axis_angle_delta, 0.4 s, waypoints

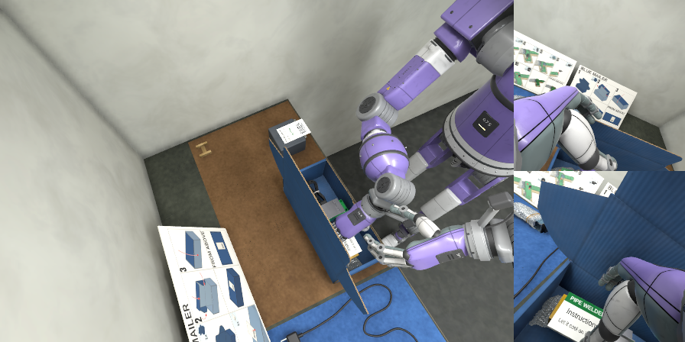R 495 85 156, -1 3 -100, 100 2 -1, 88, tips 15 -5 124, 21 98 126, 3 98 125, -12 98 122. L 500 135 435, 20 -81 -56, -91 -37 20, 65, tips 15 -7 125, 21 -87 126, 4 -87 125, -12 -88 122. Base. Camera 745 205 1020, -10 -45 -89, -91 40 -10

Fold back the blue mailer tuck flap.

right position: -2.6 -8.5 4.3; rotation: 0.96 -0.02 -0.29 22.2; thumb: 0.0 0.0 0.0; index: 0.0 0.0 0.0; middle: 0.0 0.0 0.0; ring: 0.0 0.0 0.0
left position: 0.4 0.4 -1.6; rotation: -0.27 0.81 0.52 22.1; gripper: 6.6; thumb: 0.0 0.1 0.0; index: 0.0 0.0 0.0; middle: 0.0 0.0 0.0; ring: 0.0 0.0 0.0
base: 0.0 0.0 0.0
